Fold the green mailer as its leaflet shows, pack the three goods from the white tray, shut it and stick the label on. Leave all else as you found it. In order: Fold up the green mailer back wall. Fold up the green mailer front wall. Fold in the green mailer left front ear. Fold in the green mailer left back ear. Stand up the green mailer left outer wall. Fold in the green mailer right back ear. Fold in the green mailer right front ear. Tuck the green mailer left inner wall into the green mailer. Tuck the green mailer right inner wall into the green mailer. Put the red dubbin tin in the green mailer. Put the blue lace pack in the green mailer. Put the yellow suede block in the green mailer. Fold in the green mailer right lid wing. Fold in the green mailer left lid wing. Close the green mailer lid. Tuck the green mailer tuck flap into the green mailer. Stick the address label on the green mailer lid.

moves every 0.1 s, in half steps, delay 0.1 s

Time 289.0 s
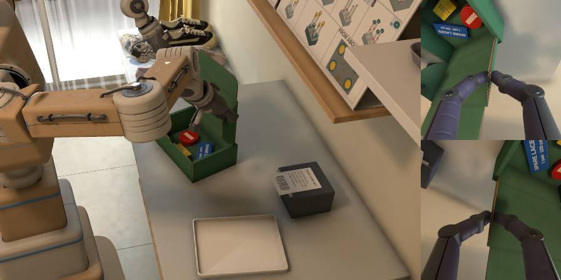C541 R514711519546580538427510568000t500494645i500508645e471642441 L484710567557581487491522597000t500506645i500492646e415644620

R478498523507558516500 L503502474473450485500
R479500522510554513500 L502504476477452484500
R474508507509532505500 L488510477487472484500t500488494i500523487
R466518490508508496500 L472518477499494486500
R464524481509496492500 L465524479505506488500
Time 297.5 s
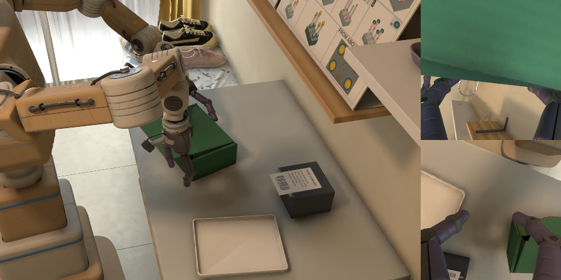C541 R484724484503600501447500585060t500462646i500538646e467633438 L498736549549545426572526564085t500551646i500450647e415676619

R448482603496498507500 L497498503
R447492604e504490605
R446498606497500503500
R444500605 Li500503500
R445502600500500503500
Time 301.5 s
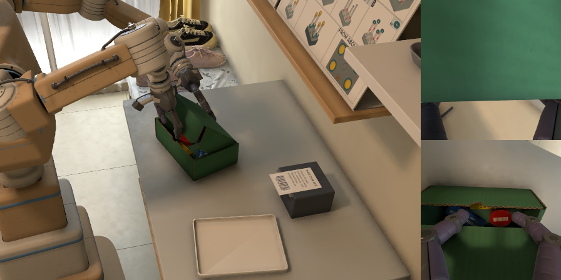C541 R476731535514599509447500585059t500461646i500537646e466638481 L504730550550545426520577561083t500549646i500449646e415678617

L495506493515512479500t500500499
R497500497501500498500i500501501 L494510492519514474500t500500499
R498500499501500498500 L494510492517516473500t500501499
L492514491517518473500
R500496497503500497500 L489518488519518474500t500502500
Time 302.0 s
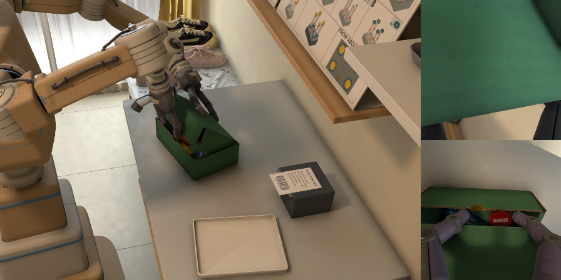C541 R476732535516598510447500585060t500462646i500538647e467638480 L503732549550545426541563566085t500550646i500448646e416678616

L491516490520516473500
R497498497 L495510493518514476500
R498498499500498497500t500499500 L495506496512508486500
R500498500 Li500501500
hold
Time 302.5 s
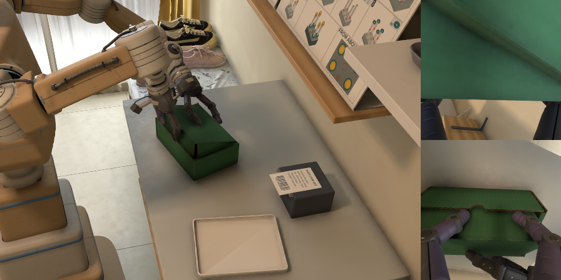C541 R476732534517598511447500585060t500462646i500538647e467638479 L503735547551545426558546567085t500551646i500449646e416679615

R500496500500500500500 Li500501501
R500496500
hold
hold
R483482486500498497500t500508500i500492500 L497506497505506494500i500501500
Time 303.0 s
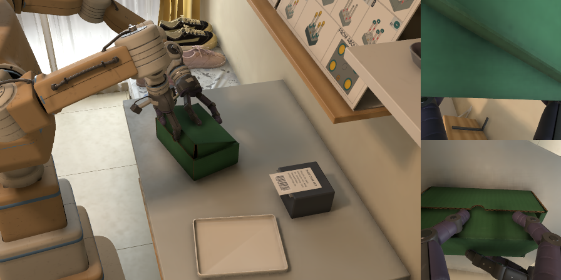C541 R476732535517598511447500585060t500462646i500538647e467638479 L503735548550545426558546567085t500551646i500450647e416679615

R469470472501494496500t500512500i500488500 L498508496510508488500
R476468460501486493500t500512500i500488500 L497506495513510485500
R496472455500478490500t500501500i500498500 L497504495513510485500i500502500
R510476454502472488500t500507498i500488497 L499506494510510485500
R516478453502470488500t500504500i500495500 L500508497510508485500
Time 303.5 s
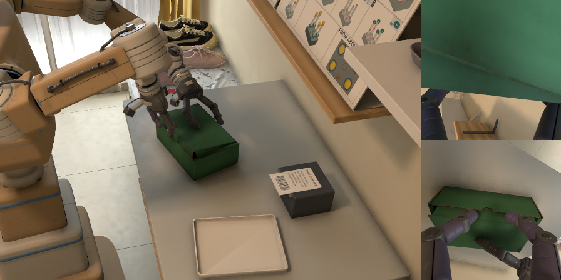C541 R474726526522596515436503576038t500472646i500527647e468633469 L503737547549545426568533565085t500551646i500450647e417679612

R518478453500470487500t500506499i500491498e501482439 L500508497511508483500
R517478454500470487500t500501501i500500501 L500506497513508485500
R517476454502470486500t500505499i500492498 L500506497513510485500
R522478451501468483500t500499501i500502501 L500502497510508485500
R549492442500464472500 L499482502508504491500e508482496
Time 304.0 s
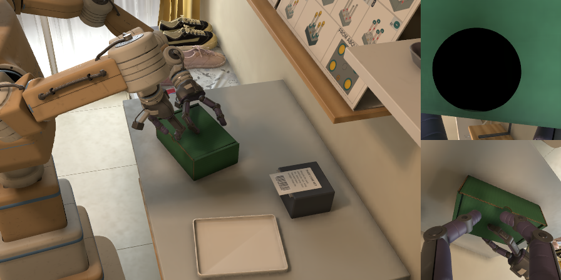C541 R479720514529593523418511556022t500480645i500518645e468630451 L504738546550545426576518562085t500551646i500449647e418680610

R577504432502458460500 L495462506508500496500
R596512421504454451500 L487448518516498500500
R598512420504452449500 L470452530526496503500i500499500
R596512421502454447500 L446454549543494505500
R601512420504454446500 L432456563552492507500
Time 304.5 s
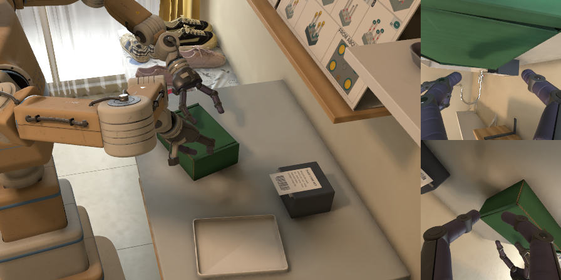C541 R503723496549577541413544523029t500477646i500522647e462646417 L499729552551558437575506566085t500551646i500450647e417661619

R602512418504456446500 L449468549540496505500
R605512418505454444500e441572430 L478486523e497464497
R606512419505454444500e467556468 Le505496491
R605510421505456447500
R580506441505464457500
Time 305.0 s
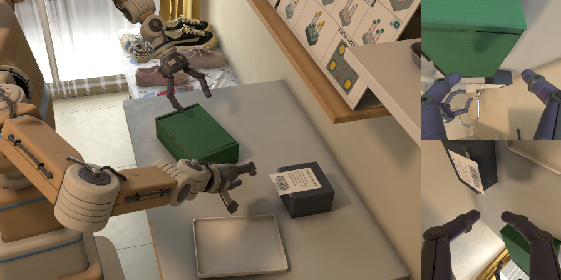C541 R527726478558553563435576496029t500477646i500522647e450661401 L493726559551569449573496568085t500551646i500450647e415649622

R555510465503474468500
R544522495501484480500
R538532516502490488500
R523526519 L497498500
R507510511500500497500
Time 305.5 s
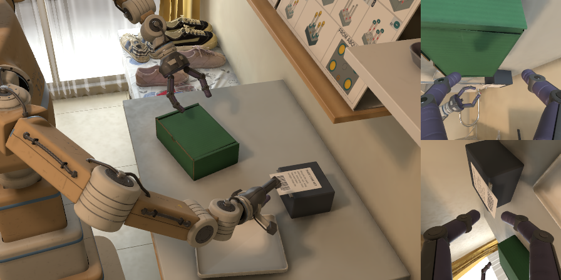C541 R541732474554540574453587487029t500477646i500522647e456669408 L492726559551570449573496568085t500551646i500450647e415649622

hold
hold
hold
hold
R509508520t500506500i500495500
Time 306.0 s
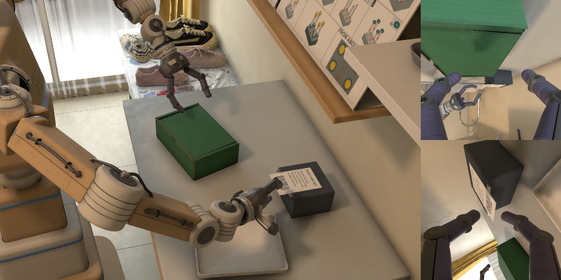C541 R542733474555540573453588488029t500477646i500522647e458670410 L493726558551570449573496568085t500551646i500450647e415649621

R521518538
R522520542t500506500i500495500
R517512530500500500500t500506500i500495500
R507504516t500505500i500495500
Rt500506500i500495500
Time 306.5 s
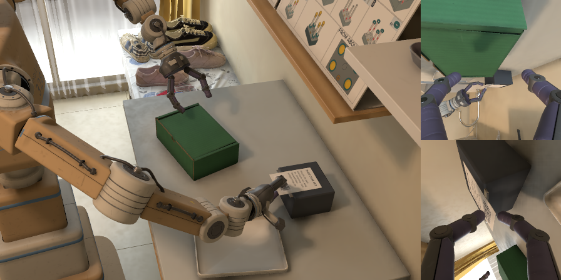C541 R547737481554540574453587488015t500485646i500516647e462675417 L493726558551570449573496568085t500551646i500450647e415649621

R496496502t500506500i500495500
Rt500506500i500495500
Rt500506500i500495500
Ri500495500 Lt500494500i500506500
Rt500500499i500495500 Lt500488500i500512500
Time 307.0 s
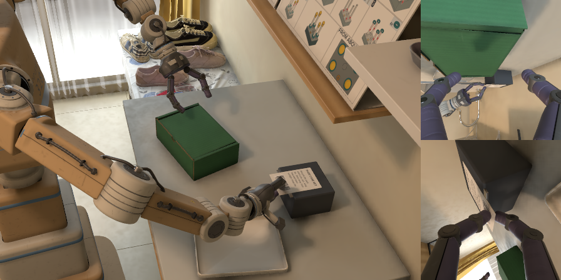C541 R547737482555540574453587488001t500493647i500510647e462675418 L492726558551570449573496568083t500550646i500450647e415649621

Rt500503498i500497498
R499496502t500507497i500492496 Lt500492500i500512500
Rt500511496i500489494 Lt500496500i500512500
Rt500510496i500487494 Lt500489500i500512500
Lt500489500i500512500
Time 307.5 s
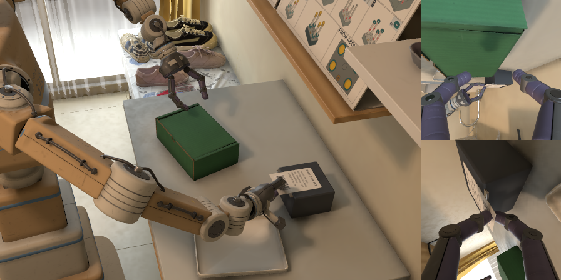C541 R547737482555540574453588488000t500494646i500509647e462675418 L493726558551570449573496568055t500538646i500467647e415649621

Ri500486494 Lt500488500i500513500
Lt500488500i500513500
Ri500487494 Lt500488500i500506500
Lt500495500i500506500
Lt500495500
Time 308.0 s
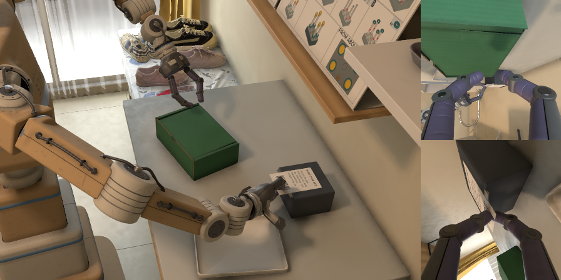C541 R547737482555540574453588488000t500494646i500508646e462675418 L493726558551570449573496568019t500518646i500482647e415649621

Lt500498499i500506498
Lt500494498i500510497
R496494499 Lt500499499i500503499
R491484498 Lt500496499i500505498
R487470497 Lt500501501i500495501
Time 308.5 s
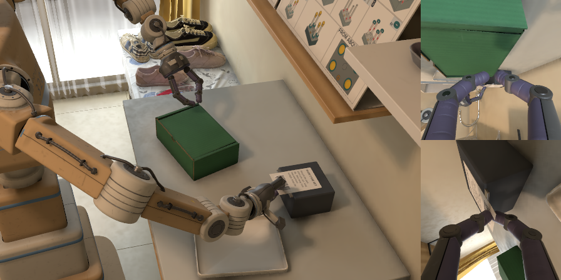C541 R547736482555540574453588488000t500494646i500508646e462675417 L493726558551570449573496568008t500514645i500490645e415649621

R478454495
R471434494 Li500495502
R467414496t500506497i500493497
R464404499t500505498i500494498
R457420511500496500500t500504498i500496498
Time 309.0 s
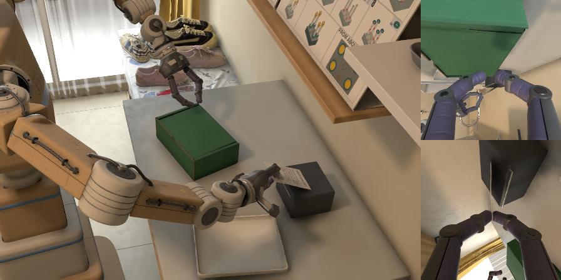C541 R540720480555540573453588488000t500495646i500507646e456664407 L492726558551569449573496568013t500515646i500485647e415649621

R452448530500492500500t500505498i500494497
R437474560500488500500t500504498i500495498e498482496
R424488582500484500500i500495498
R414496595500484500500
R411498598500482500500
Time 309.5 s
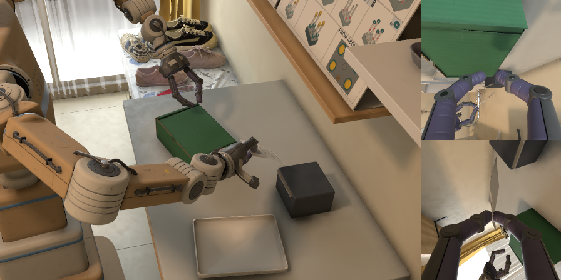C541 R526713493549540578455588484000t500495646i500508646e453660404 L493726558551570449573496568013t500515646i500485647e415649621

R412498596500482500500
R412496596500482500500
R414496595500482500500e534498541
R416498592500484500500e537496549
R430498577502486501500e531504544
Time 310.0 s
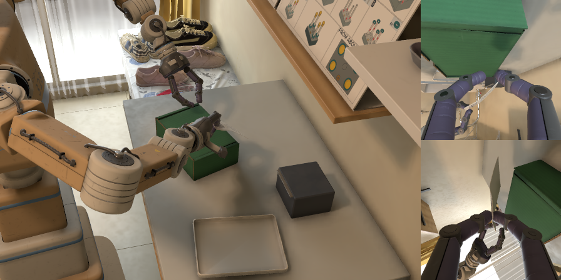C541 R504713517537540584457587477000t500495646i500508646e459660410 L492726558551570449573496568013t500515646i500485647e415649621

R447502557502490501500e523510535
R468514533500492500500e517512527
R480524517e512516520
R491520508e508512515
hold
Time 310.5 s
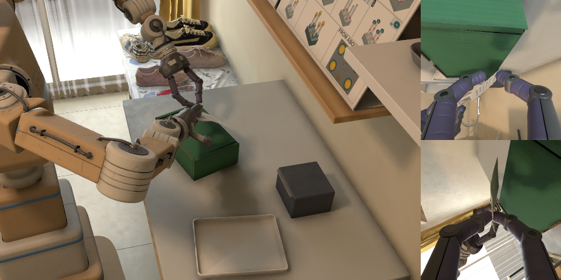C541 R494717528531540586459587474000t500495646i500508646e464663418 L493726558551570449573496568013t500515646i500485647e415649621

hold
hold
R494508501 L506496487
R494518501 L515496473
R493522496 L519494464
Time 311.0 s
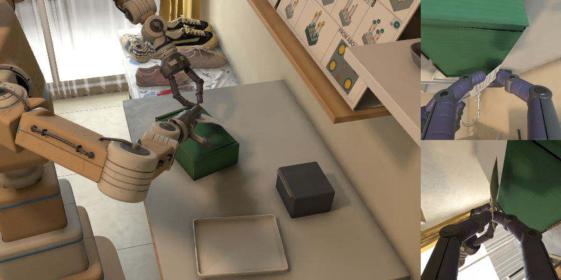C541 R494720528531540586459587474000t500495646i500508646e464664419 L494725556551569449574496568013t500515646i500485647e416649619

R489520494 L521494465
R485520493 L520494467
R484520494 L518494466
R485520496 L518496466
R487520494 L518500466
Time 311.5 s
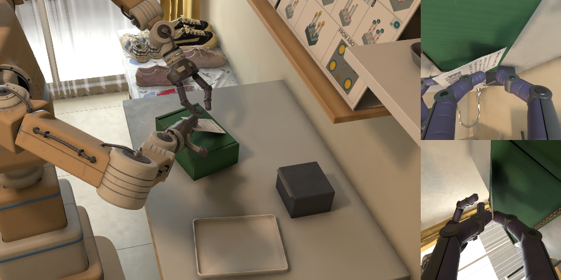C541 R492725527531540586459587474000t500495646i500508646e464668418 L500725547550570449574496568013t500515646i500485647e420651610

R488520495 L518504466
R490520497 L516510469
R493512499 L508518481
L502526494
R497500503 L497528503
